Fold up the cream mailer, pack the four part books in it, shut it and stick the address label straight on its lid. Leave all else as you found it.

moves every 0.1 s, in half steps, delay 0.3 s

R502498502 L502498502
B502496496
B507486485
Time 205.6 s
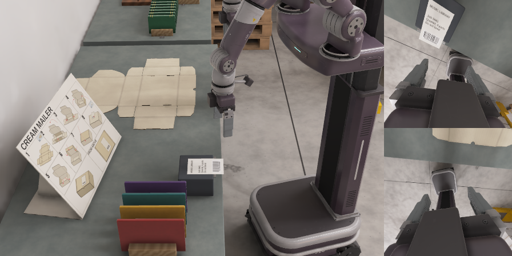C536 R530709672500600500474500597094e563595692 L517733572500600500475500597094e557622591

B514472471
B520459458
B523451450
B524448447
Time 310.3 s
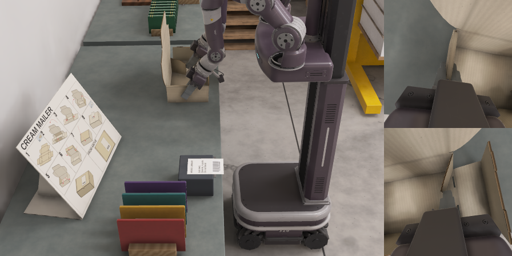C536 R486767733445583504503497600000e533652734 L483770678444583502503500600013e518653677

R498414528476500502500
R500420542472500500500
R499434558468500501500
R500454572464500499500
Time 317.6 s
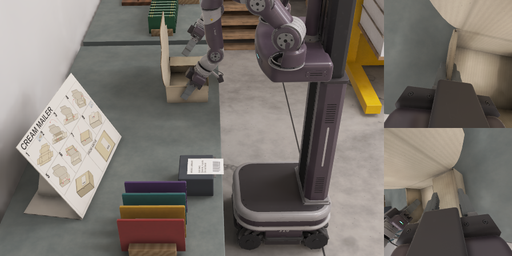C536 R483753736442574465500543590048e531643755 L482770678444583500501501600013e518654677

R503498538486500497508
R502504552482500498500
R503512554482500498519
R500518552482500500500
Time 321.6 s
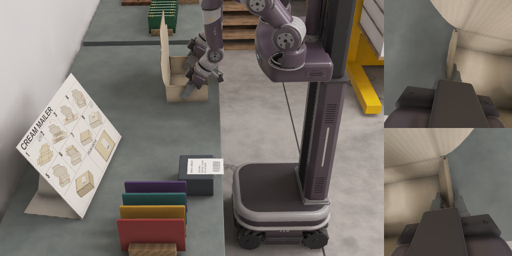C536 R483768738444583503500496600029e527653738 L482770679444583501502500600013e518654677

R502502496502502500500
R499508494498502500500
R501514494492502499500
R502512502
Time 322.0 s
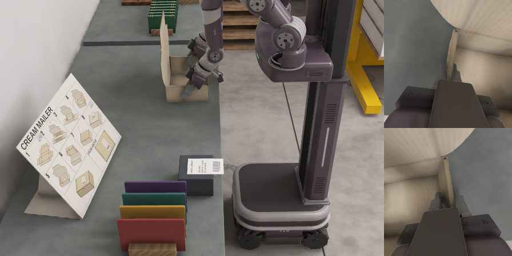C536 R483768738444583503500496600043e527653738 L482770678444583501502500600013e518654677

R501506510502500500460
R501500510506500501460
R503498508506500501468
R503498510508502499500
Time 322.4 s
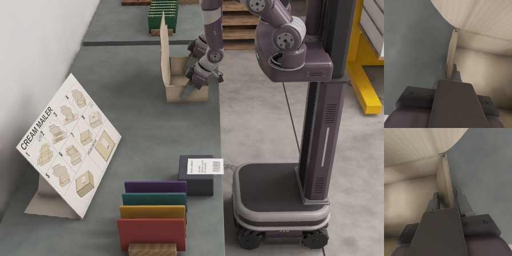C536 R483771738444583500501500600042e526655739 L482770678444583501502500600013e518654677

R501496510510502499500
R501492510512502501500
R503490510512502501500
R503488510512502501500
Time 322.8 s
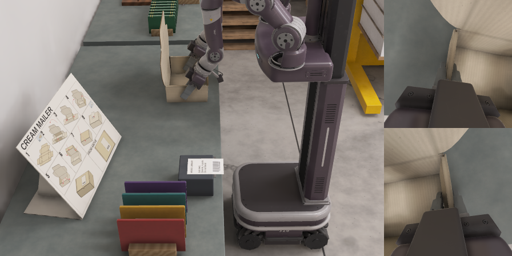C536 R483770738444583501500499600027e526654739 L482770679444583501502500600013e518654677

R501488508512500499500
hold
hold
hold
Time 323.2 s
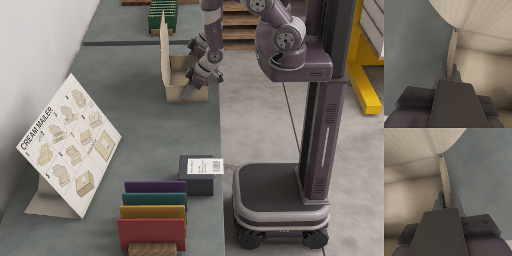C536 R483768739444583504500496600017e527653738 L482770678444583502502499600014e518654676

R502504502508502501500
R502510502510502501510
R502510504514500501505
R500506504518500500500
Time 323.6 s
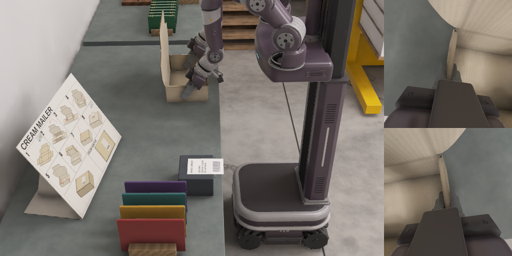C536 R483768739444583505500494600016e527652738 L482770678444583502502499600014e518654676

R500502504514502501500
R503502506508502499490
R503502506506500499490
R501502506504500500490
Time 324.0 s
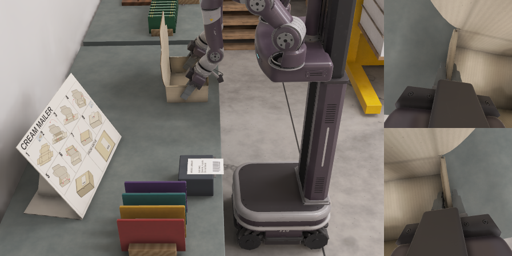C536 R483769740444582512500486599023e525654735 L482770678444583501502500600013e518654677

R501500506498502500490
R500498504492502501491
R500498504492502501491
R502496504494502501492
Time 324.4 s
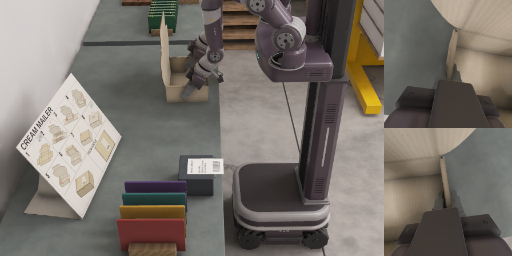C536 R483770740444582512500485599018e525654735 L482770678444583501502500600013e518654677

R502496504498502500492
R502498504502500500492
hold
hold
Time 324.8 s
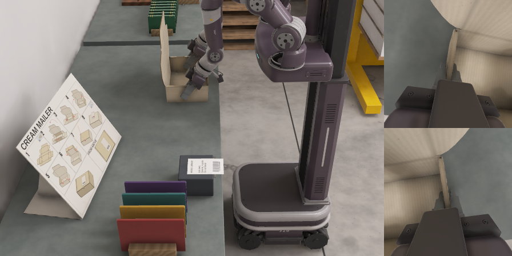C536 R483769740444583506501493600015e526654738 L482770678444583501502500600013e518654677

R500502504508500501500
R501508506514500501500
R501512506514500501500
R502516504512502501500
R502522504
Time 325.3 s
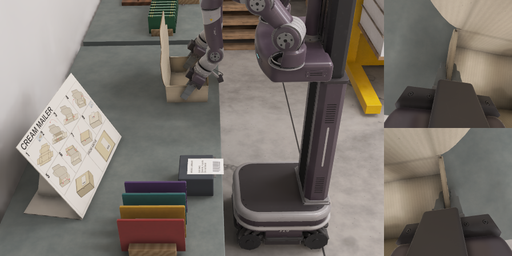C536 R483770740444583508500491600016e526654738 L482770678444583501502500600013e518654677

R502528504
R502528504
R502526504
hold
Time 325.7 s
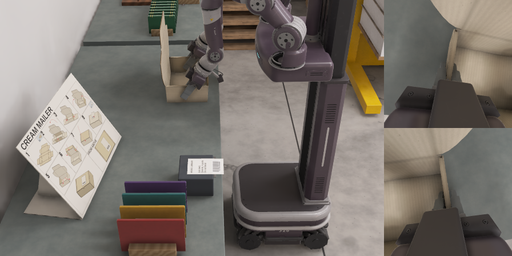C536 R483771740444582510500488599018e525655736 L482770678444583501502500600013e517654677

hold
hold
R502522502506502499510
R502522500504502500500
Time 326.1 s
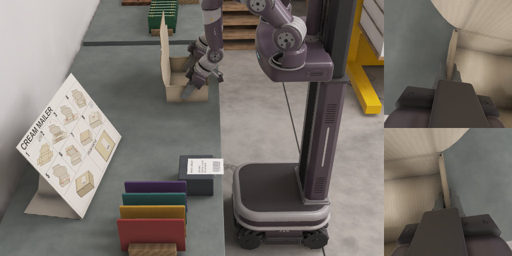C536 R483772740444582510500488599018e524656736 L482770678444583501502500600013e517654677

R502522500502500500500
R500518498500500504500
R500508496495502506500
R497498494491502507500
R497490492487500507500
